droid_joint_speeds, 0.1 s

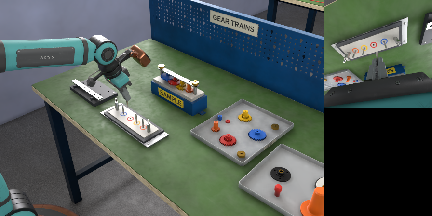R joints 28 -16 120 0 56 0, 502 -237 118, 29 -15 -95, 48 88 1, 5. Camera -459 -861 834, 74 37 -56, 42 -91 -5

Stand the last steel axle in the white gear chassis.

[0.01, 0.03, 0.13, 0.00, -0.16, -0.01, 1.00]
